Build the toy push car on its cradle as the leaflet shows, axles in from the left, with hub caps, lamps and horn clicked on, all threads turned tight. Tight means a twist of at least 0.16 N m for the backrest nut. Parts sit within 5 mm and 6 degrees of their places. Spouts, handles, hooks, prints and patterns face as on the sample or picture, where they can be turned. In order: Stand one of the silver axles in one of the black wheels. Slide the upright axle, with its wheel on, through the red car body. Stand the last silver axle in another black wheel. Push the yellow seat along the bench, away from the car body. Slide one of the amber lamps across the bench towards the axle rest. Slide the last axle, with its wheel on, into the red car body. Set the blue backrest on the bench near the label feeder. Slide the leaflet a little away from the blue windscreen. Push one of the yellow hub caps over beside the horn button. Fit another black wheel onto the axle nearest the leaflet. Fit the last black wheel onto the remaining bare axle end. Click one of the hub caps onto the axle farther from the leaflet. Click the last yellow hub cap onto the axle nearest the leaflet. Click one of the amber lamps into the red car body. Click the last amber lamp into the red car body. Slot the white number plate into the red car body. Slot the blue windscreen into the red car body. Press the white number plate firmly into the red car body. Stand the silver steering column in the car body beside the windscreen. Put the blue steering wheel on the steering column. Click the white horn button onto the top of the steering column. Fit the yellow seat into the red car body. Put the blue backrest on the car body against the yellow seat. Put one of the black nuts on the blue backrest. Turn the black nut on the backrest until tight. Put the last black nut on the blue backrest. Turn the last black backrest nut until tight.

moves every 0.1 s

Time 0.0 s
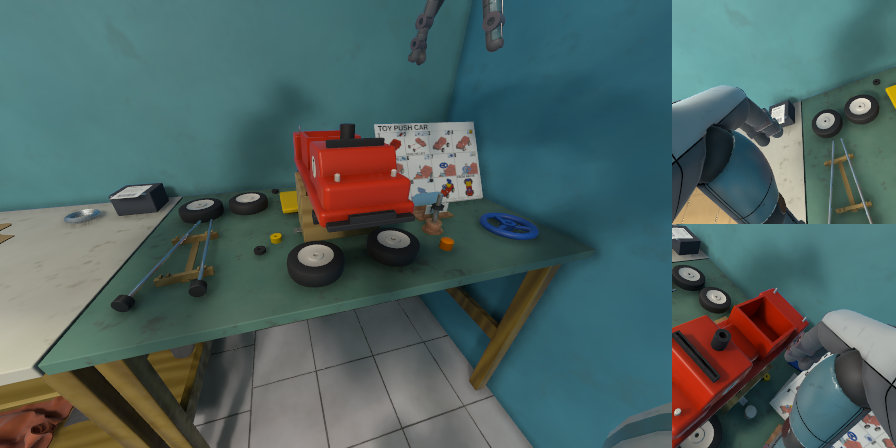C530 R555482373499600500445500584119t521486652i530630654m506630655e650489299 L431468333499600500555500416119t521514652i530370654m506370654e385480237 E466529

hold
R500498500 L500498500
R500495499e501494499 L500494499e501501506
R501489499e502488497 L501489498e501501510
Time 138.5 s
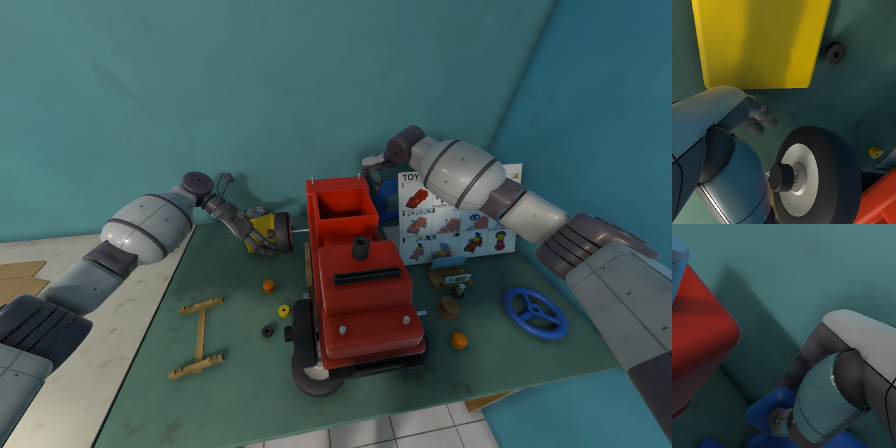C542 R538617437505599512452492588006t521539653i524576654m509554584e620580320 L453625381592500461500400500119t521528643i530356644m505356645e381596288 E491541

R490500494t503525491m500500496
R487500492
R487500491
R487500491t504524492m500501498e499498501
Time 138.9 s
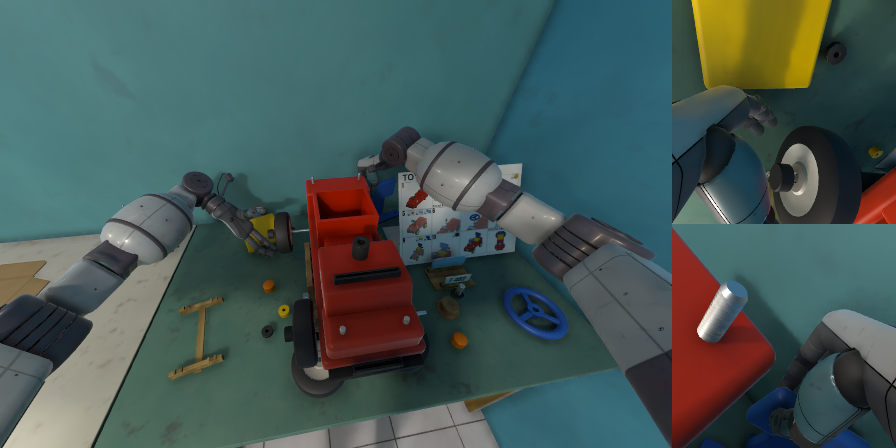C542 R534617434505599512452492587005t520539653i524576654m509554580e619581320 L453625381592500461500400500119t521528643i530356644m505356645e381596288 E491541

R487500492
R489500494
R491500495
hold
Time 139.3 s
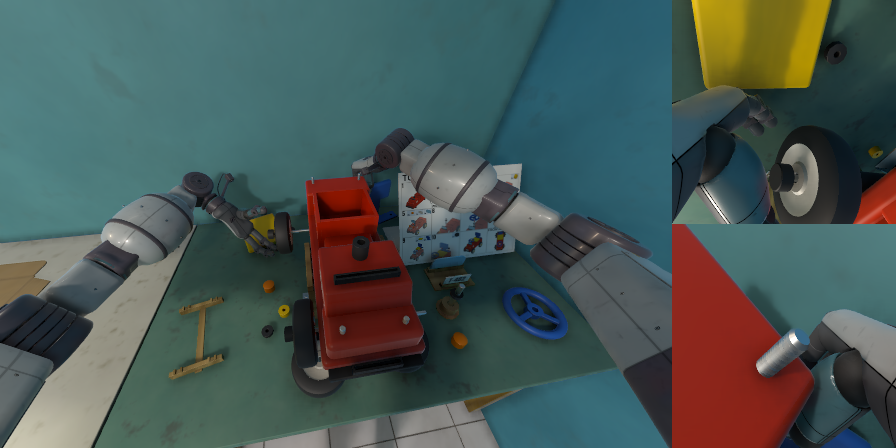C542 R529618432505599512452492588006t520539653i524576654m509555579e618581320 L453625381592500461500400501119t521528643i530356644m505356645e381596288 E491541

R499500499
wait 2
Rt504518494i503482494
Rt501506498i501494498
Rt500499500i500501500
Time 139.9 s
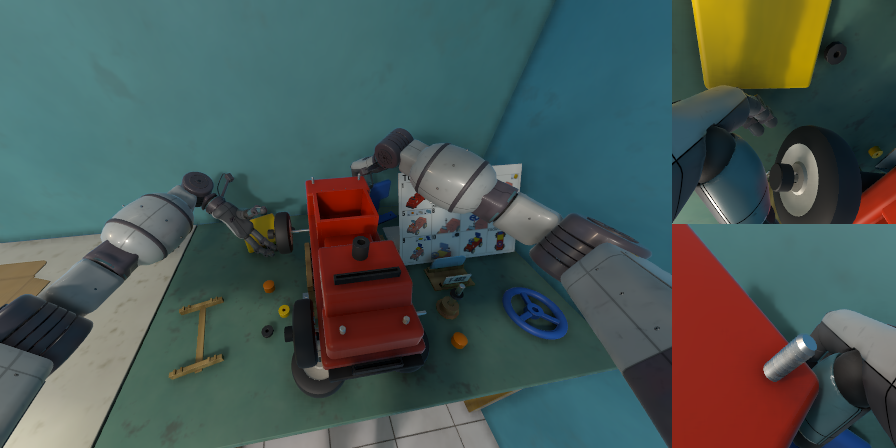C542 R529618431505599512452492587007t520538653i524576654m509555579e618581320 L453625381592500461500400500119t521528643i530356644m505356645e381596288 E491541

hold
Ri500501500
Rt500499500
R500500500t500498500i499502500
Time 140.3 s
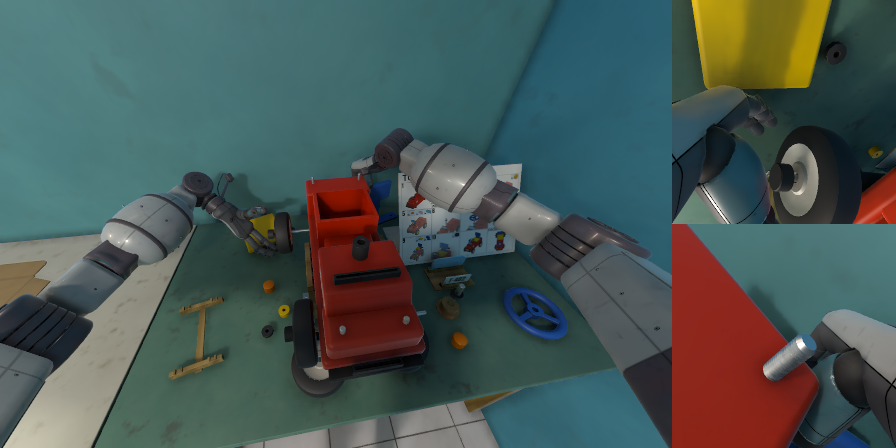C542 R529617431505599512452492588010t520537653i524578655m509555579e618581320 L453625381592500461500400500119t521528643i530356644m505356645e381596288 E491541

Rt501494500i499506500m500499504
Rt501493500i499507500m500499508
Rt501496500i499504500
Rm500500508
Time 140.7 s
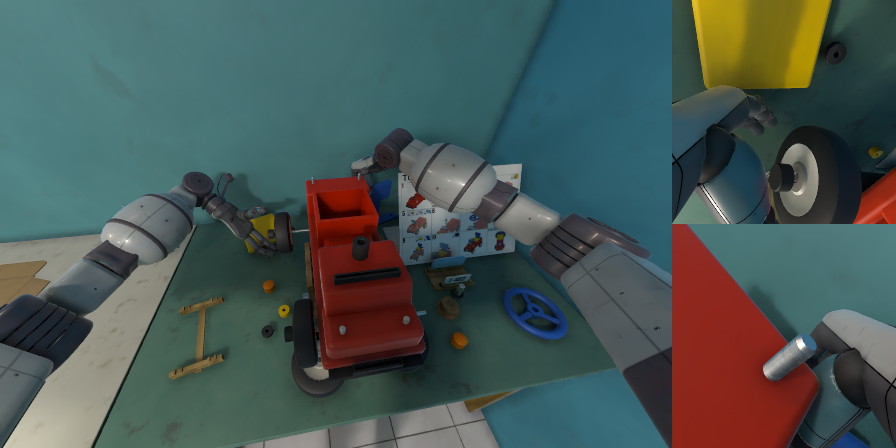C542 R529617431505599512452492587018t521531653i523585655m509554586e618581320 L453625381592500461500400500119t521528643i530356644m505356645e381596288 E491541

Rm500500506
Rm500500506
Rm500500503
hold
hold
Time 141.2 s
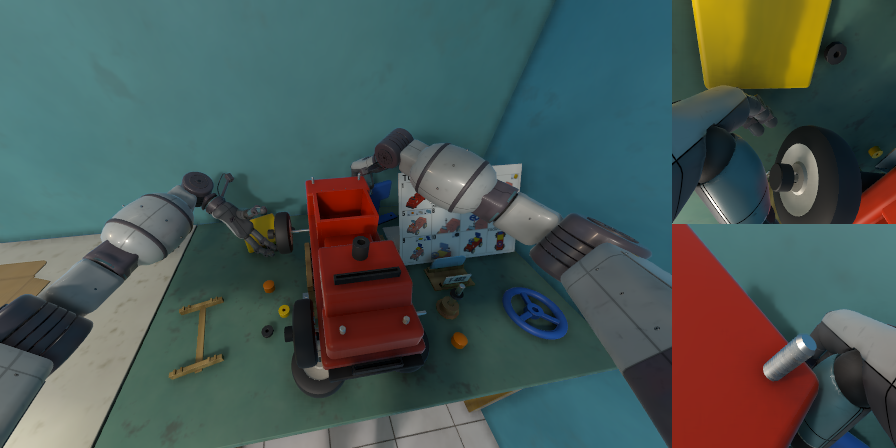C542 R529617431505599512452492587018t521531653i523584655m509554592e618581320 L453625381592500461500400500119t521528643i530356644m505356645e381596288 E491541

R501500500500499499500
R505500503501499498500m500501501
R511500507502498496500
R515500509502498495500
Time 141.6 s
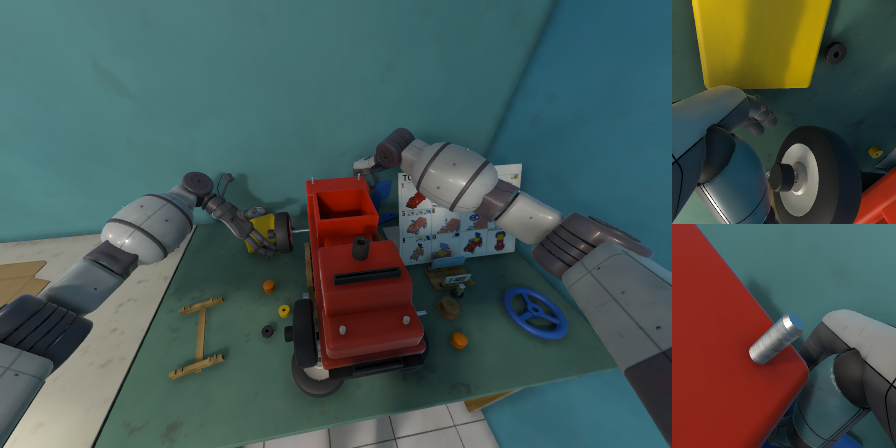C542 R532618433509599514450493586018t521531653i523584655m509555593e619581320 L453625381592500461500400500119t521528643i530356644m505356645e381596288 E491541

R515500509502498494500
R515500509503498494500
R515500509503498495500
R514500507502498495500
